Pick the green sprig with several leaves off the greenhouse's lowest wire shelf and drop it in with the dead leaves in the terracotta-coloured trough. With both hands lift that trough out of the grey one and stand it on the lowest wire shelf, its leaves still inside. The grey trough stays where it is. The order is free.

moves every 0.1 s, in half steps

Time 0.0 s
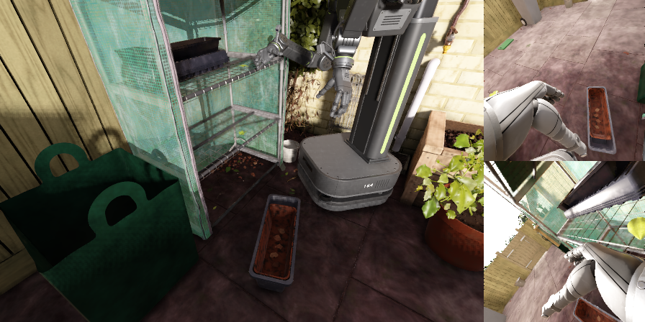C534 R525546504518508402404521484081t513490603i518589604m503590605r489590602l476588586e604567580 L567571434462591518472471591081t513510603i518411604m503411605r489410602l476412586e583464409

R502500502 L502498502
Rm500499500
Ri498500500m500484499r500491501l500498501
Ri496500500m500463488r500464495l502480506
R500498502i496500500m501454468r502447472l505455497 L500500502
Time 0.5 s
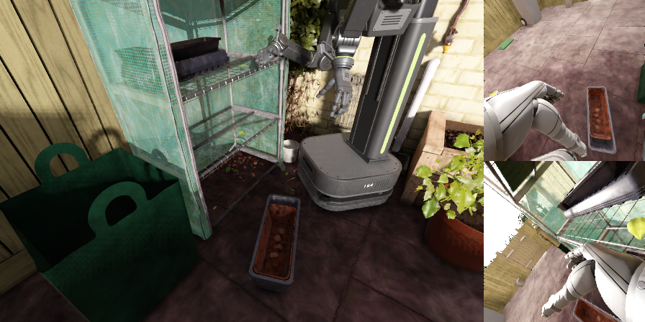C534 R525547504518508402404521484077t513490603i516589604m503570603r489575603l477582589e604567580 L567571434462591518472471591081t513510603i518411604m503411605r489410602l476412586e583464409

Ri497500500m502466463r502458456l506449473
Rl503469461
Rl501491472
Rm500499495l500501487
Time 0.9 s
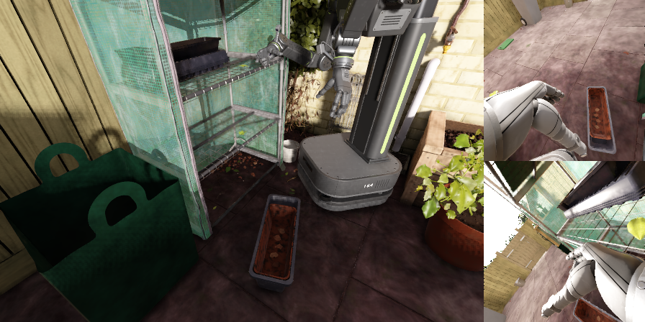C534 R525546504518508402404521484060t513489603i513589604m505536566r491533559l482532554e604567580 L567571434462591518472470591081t513510603i518411604m503411605r489410602l476412586e583464409

Rm500500496r500501496l501501495
R504504500502502500500t500506501i500495501l501500497
R508510497504506498500t500511501i500489501e506500504
R512520495510514493500t500512501i500492501e517500507
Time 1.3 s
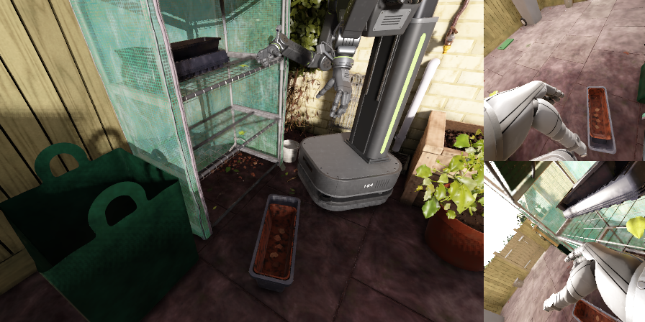C534 R525548503517509402403522486048t513498604i513580605m505537563r491534556l482533550e604567580 L567571434462591518472470591081t513510603i518411604m503411605r489410602l476412586e583464409

R518530493515520491500t500505500i500494500e524500506
R520544493519528487500t500504500i500495500e534502500
R518556495523534484500t500513500i500486500m500500499r500500499l500500499e540502495
R514568497525536484500t500502500i500498500m501500500l500500499e539502489
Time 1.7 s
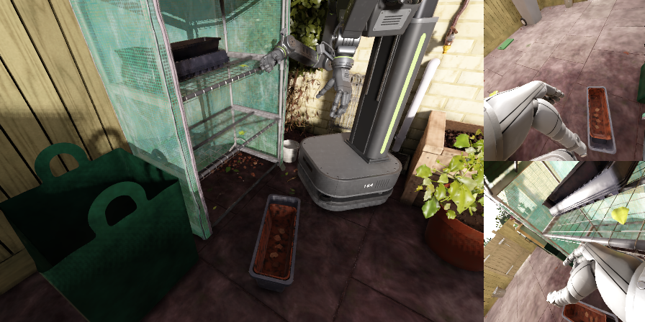C534 R527555502503519402404529503033t513508605i513570605m505537562r491534556l482533550e609567581 L567571434462591518472471591081t513510603i518411604m503411605r489410602l476412586e583464409

R510576501527538484500t500499500m501500500l500501500e537502485
R504582506529538484500m500500501l500500501e531502484
R499584512529540482500m499500500e525500482
R495584516529540482500e515500483
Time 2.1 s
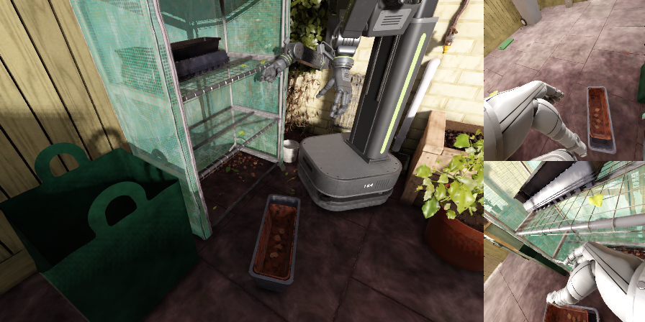C534 R527569503485534407411536528038t513504605i513574605m505537563r491534555l482533550e615567579 L567571434462591518472470591081t513510603i518411604m503411605r489410602l476412586e583464409

R490584523527540484500e507502483
R484582529527540486500e497502486
R480580533527542488500e489502489
R477578540527542488500e479502491
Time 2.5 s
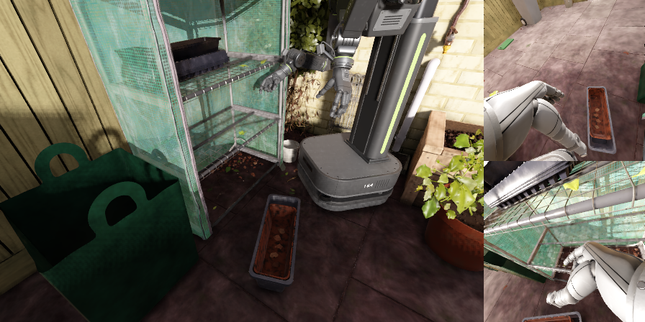C534 R524582508469549419423537552039t513504605i513574605m505537562r491534555l482533550e615567577 L567571434462591518472471591081t513510603i518411604m503411605r489410602l476412586e583464409

R473576544527544490500e470502496
R469572548528544492500e469502488
R465566550528544492500
R465558550528542492500
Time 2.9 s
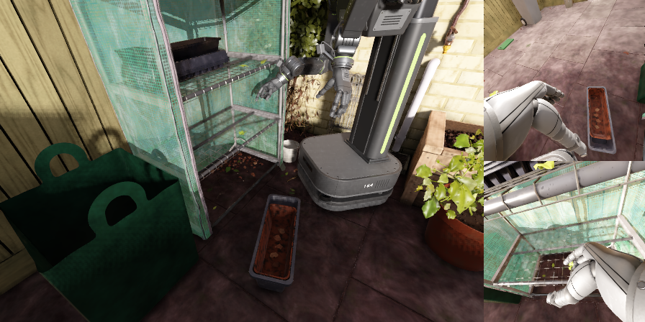C534 R519595516454562436439531573039t513504605i513574605m505537562r491534555l482533550e611568575 L567571434462591518472471591081t513510603i518411604m503411605r489410602l476412586e583464409

R463550549527542488500
R465538543527540486500
R468528534525536486500
R476516526519530487500
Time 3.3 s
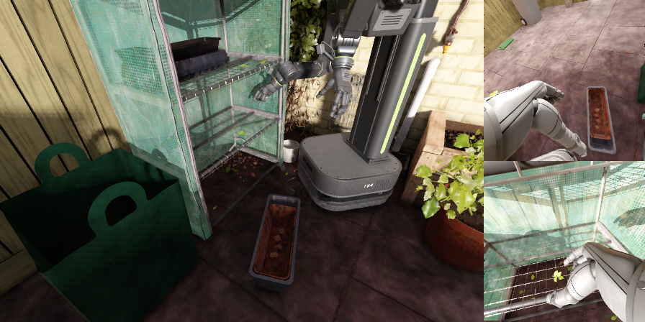C534 R513601523447573456458523588039t513504605i513574605m505537562r491534555l482533550e608568567 L567571434462591518472471591081t513510603i518411604m503411605r489410602l476412586e583464409

R483510519515522489500
R491506513510514493500
R495502508
hold
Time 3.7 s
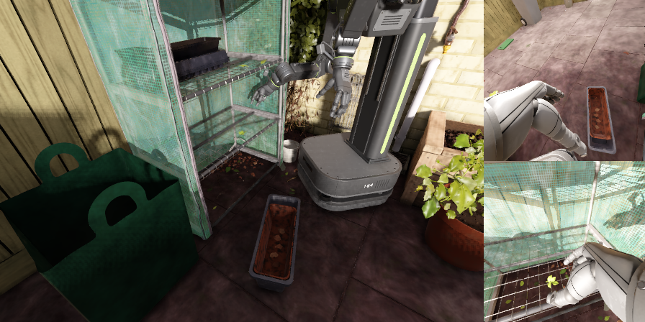C534 R511602525447577464466519592039t513504605i513574605m505537562r491534555l482533550e604567562 L567571434462591518472471591081t513510603i518411604m503411605r489410602l476412586e583464409

hold
hold
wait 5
R500508502e494508502 L502508502e500510500
R500522502e494524502 L502522502e500524500
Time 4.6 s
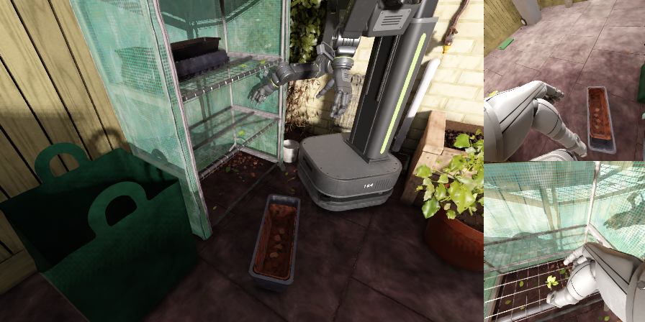C534 R511603525447577465466519592039t513504605i513574605m505537562r491534555l482533550e604567562 L567572434462591518472470591081t513510603i518411604m503411605r489410602l476412586e583464409

R500542502e494540502 L502540502e500542500
R502558502e496550500 L500556500e496558500
R502564502e498554498 L500564500e494566500
R502562502e498554498 L500562502e496564500
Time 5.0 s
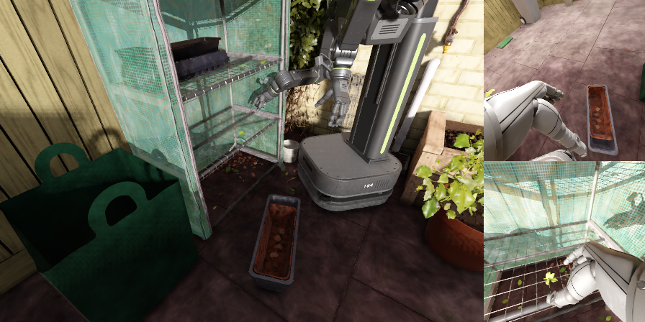C534 R511612525447577465466519592039t513504605i513574605m505537562r491534555l482533550e604574562 L567581434462591518472471591081t513510603i518411604m503411605r489410602l476412586e582472409

R500556502e498554498 L502556502e498558500
R500552502e496554498 L502552502e500554500
R500554502e496554498 L502554502e500554500
R500554502e498556498 L502554502e500554500
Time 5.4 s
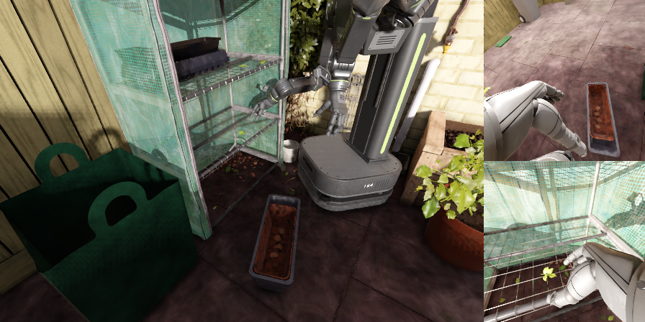C534 R511621525447577465466519592039t513504605i513574605m505537562r491534555l482533550e604583562 L567590434462591518472470591081t513510603i518411604m503411605r489410602l476412586e582481409

R502556502e498556496 L502554502e500556500
R502552502e498556496 L502552502e502554500
R502544500e496556498 L500544502e506546500
R500528500e496542498 L500528502e508532499
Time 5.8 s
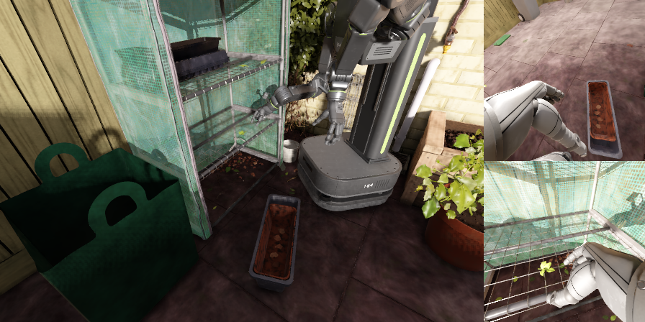C534 R511629525447577465466519592039t513504605i513574605m505537562r491534555l482533550e604592562 L567598434462591518472471591081t513510603i518411604m503411605r489410602l476412586e582490409

Le506516500
hold
hold
hold
R490506503502504500500t500503500i500497500e480498499
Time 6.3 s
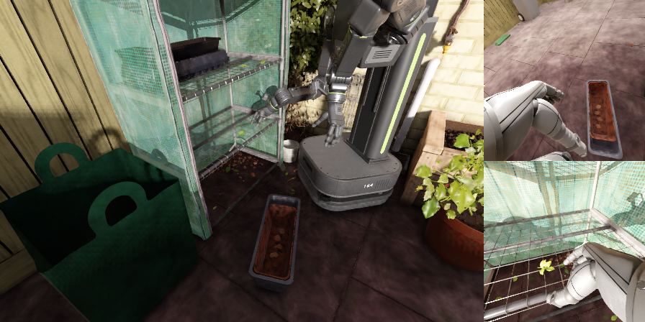C534 R511630525447577465466519592038t513504605i513574605m505537562r491534555l482533550e604595562 L567599434462591518472471591081t513510603i518411604m503411605r489410602l476412586e583492409

R478512503506508500500i500495500l500500499e464496496 L502500500
R458522505510512499500t500501500i500498500e439492490
R446530506514516499500t500502500i500497500e423486483
R436536506516518499500t500501500i500501500l501500500e412478478
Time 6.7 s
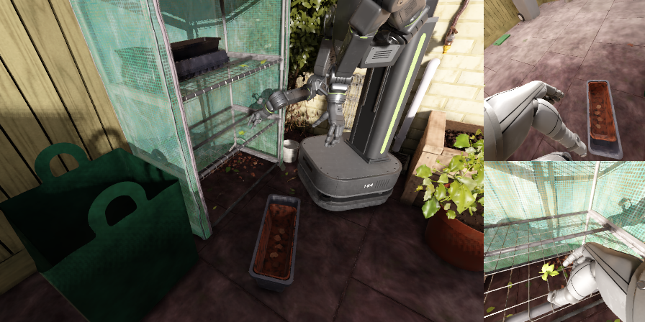C534 R504634526445579473473514595034t513507605i513570605m505537562r491534555l482533550e596594561 L567599434462591518472470591081t513510603i518411604m503411605r489410602l476412586e583492409

R436538506516518499500e406472476
R448538506512514499500e422472479
R464538504508510499500e439476486
R480536503
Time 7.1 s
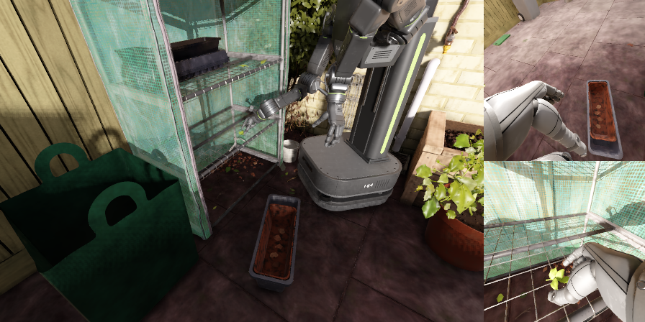C534 R496640527444581483480507598034t513507605i513572605m505537562r491534555l482533550e583590558 L567599434462591518472471591081t513510603i518411604m503411605r489410602l476412586e583492409

R492532503
R498522502
hold
hold
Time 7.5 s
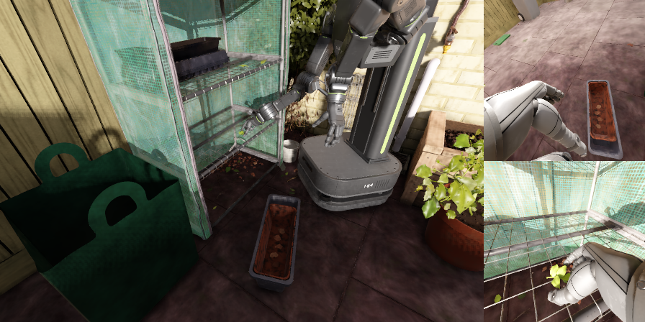C534 R495644527444581483481507598034t513507605i513572605m505537562r491534555l482533550e581589557 L567599434462591518472470591081t513510603i518411604m503411605r489410602l476412586e584492409

Rt500502500i500497500
Rt500507500i500491500
Rt500511500i500488500
Rt500511500i500489500
Rt500509500i500495500
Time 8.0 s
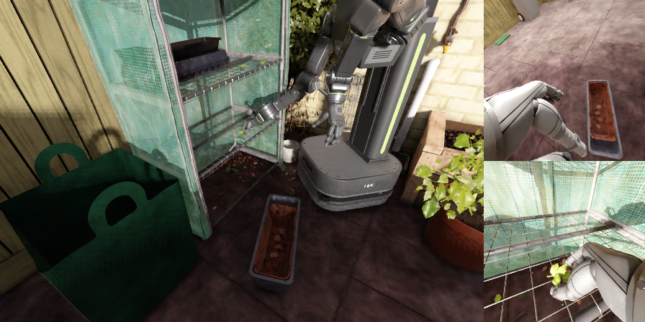C534 R495644527444581483481507598021t513515605i513562605m505536562r491534555l482533550e581589557 L567599434462591518472470591081t513510603i518411604m503411605r489410602l476412586e584492409

Rt500500499
Rt500503499i500494499m500500499r500500499l500500499
Rt500501499i500496499m500500497r500500498l500500498
Rt500503499i500495499r500500497
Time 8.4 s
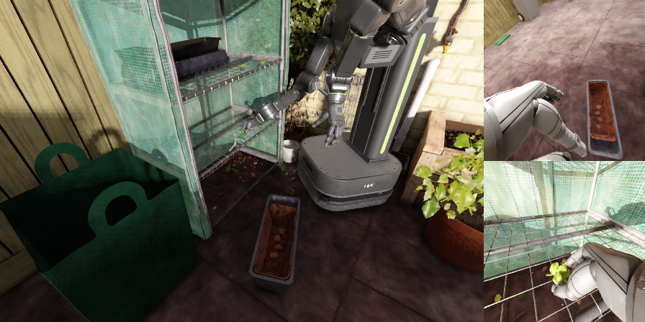C534 R495644527444581483481507598014t513519604i513557605m505536561r491534554l482533549e581589557 L567599434462591518472470591081t513510603i518411604m503411605r489410602l476412586e584492409

Rt500503500m500500497l500500498
Rr500501498e490496505
Rt500502500i500498500l500501499
Rt500502500
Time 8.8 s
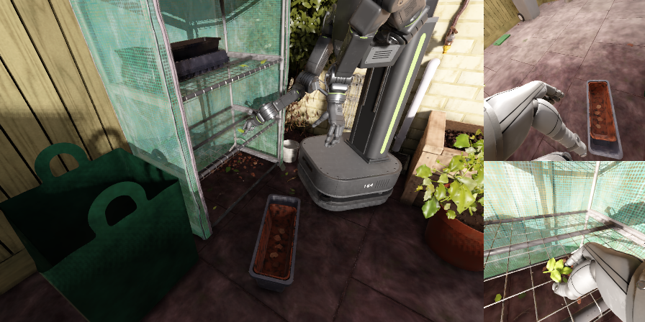C534 R495644527444581483481507598010t513522604i513554604m505536558r492535552l482533547e580589558 L567599434462591518472470591081t513510603i518411604m503411605r489410602l476412586e584492409

R500500502t500503500
Ri500498500
hold
Rt500503499i500497499
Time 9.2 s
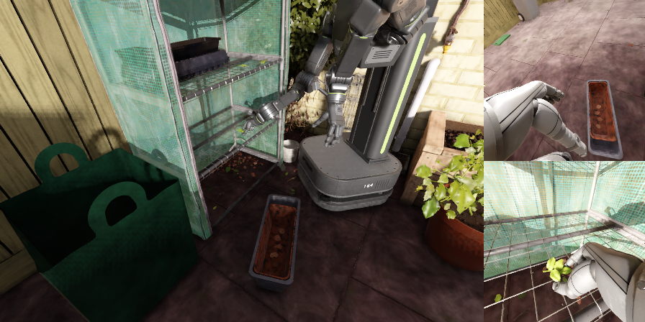C534 R495644527444581483481507598009t513523604i513553605m505536558r492535551l482534547e580588558 L567599434462591518472470591081t513510603i518411604m503411605r489410602l476412586e583492409

hold
R500498502i500497500
R500496502
Rt500503500i500499500
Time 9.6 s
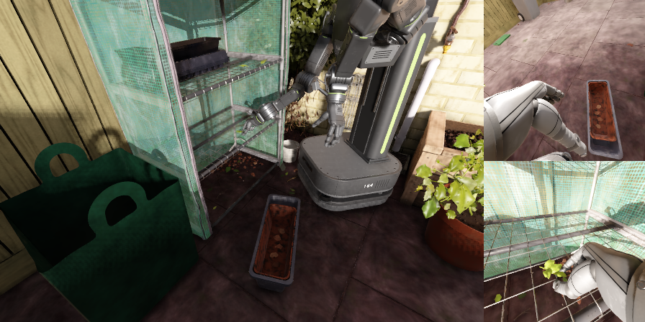C534 R495644527444581483481507598006t513524604i513550605m505536558r492535551l482534547e580588558 L567599434462591518472470591081t513510603i518411604m503411605r489410602l476412586e583492409

R502494502t499504500i500498500m500501499
Rt500504499i501497499r500500499l500500499
Rt500505499i501496499
R500498500t500505499i501496499m500500499r500500498l500500498
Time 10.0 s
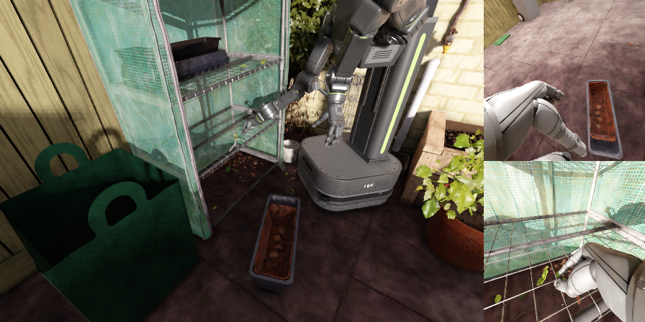C534 R495643527444581483481507598001t513529603i514547604m505537557r492535551l482534546e580589558 L567599434462591518472471591081t513510603i518411604m503411605r489410602l476412586e583492409

Rm500500498r500501498
R500500502
R502500502l501501499
Rr500500499
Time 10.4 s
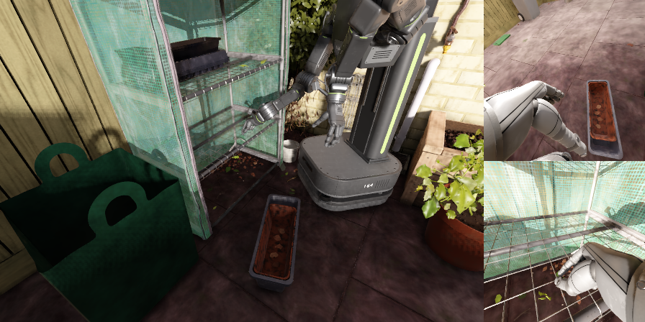C534 R495643527444581483481507598000t514531603i515545603m505537555r492536549l482534544e580589558 L567599434462591518472470591081t513510603i518411604m503411605r489410602l476412586e583492409

Rm500500499
hold
hold
hold
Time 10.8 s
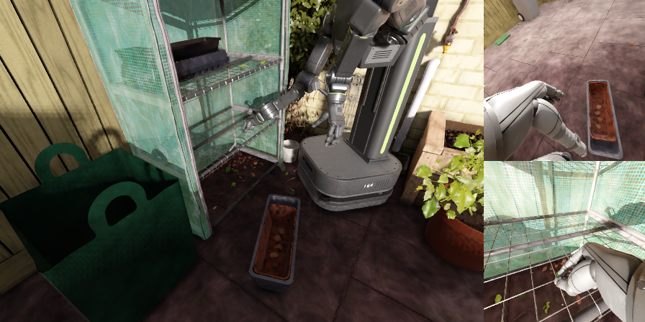C534 R495643527444581483481507598000t514531603i515545603m505537554r492535548l482535544e580589558 L567599434462591518472470591081t513510603i518411604m503411605r489410602l476412586e583492409

hold
hold
hold
hold
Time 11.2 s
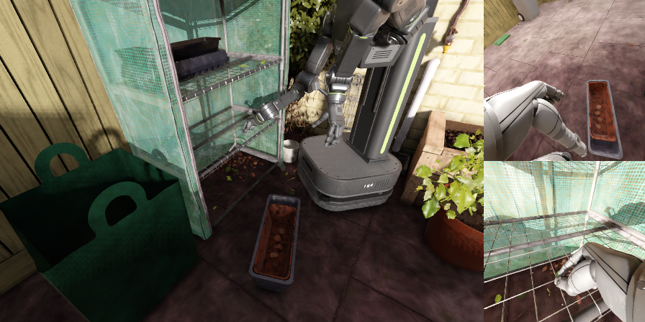C534 R495643527444581483481507598000t514531603i515545603m505537554r492535548l482535544e580589558 L567599434462591518472470591081t513510603i518411604m503411605r489410602l476412586e583492409

hold
hold
hold
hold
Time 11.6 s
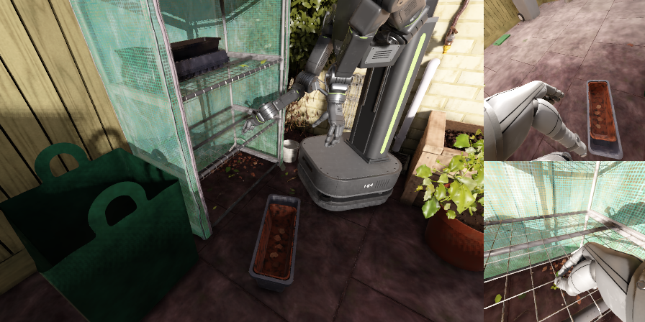C534 R495643527444581483481507598000t514531603i515545603m505537554r492535548l482535544e580589558 L567599434462591518472470591081t513510603i518411604m503411605r489410602l476412586e583492409

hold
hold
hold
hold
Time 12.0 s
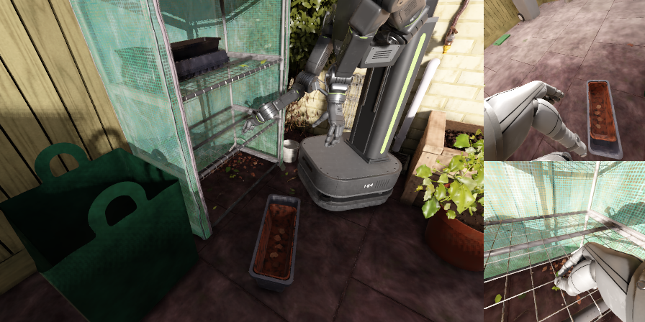C534 R495643527444581483481507598000t514531603i515545603m505537554r492535548l482535544e580589558 L567599434462591518472470591081t513510603i518411604m503411605r489410602l476412586e583492409

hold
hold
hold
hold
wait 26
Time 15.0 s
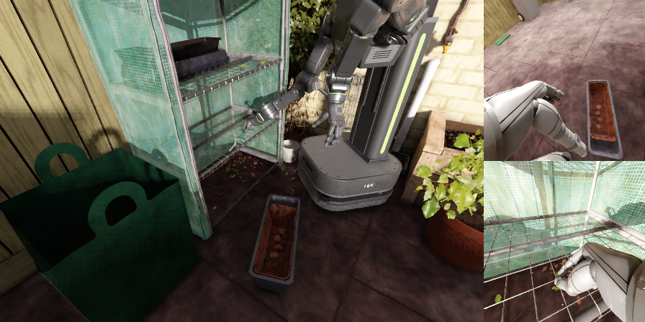C534 R495643527444581483481507598000t514531603i515545603m505537554r492535548l482535544e580589558 L567599434462591518472470591081t513510603i518411604m503411605r489410602l476412586e583492409

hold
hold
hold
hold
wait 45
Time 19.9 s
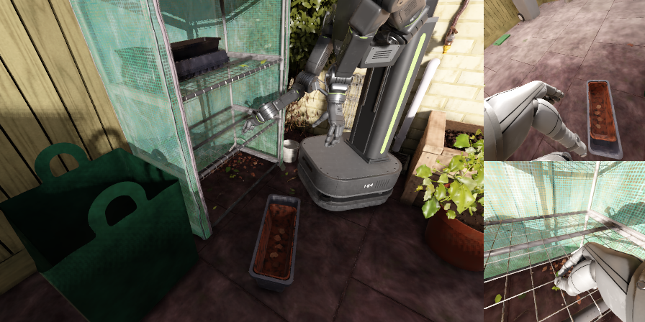C534 R495643527444581483481507598000t514531603i515545603m505537554r492535548l482535544e580589558 L567599434462591518472470591081t513510603i518411604m503411605r489410602l476412586e583492409

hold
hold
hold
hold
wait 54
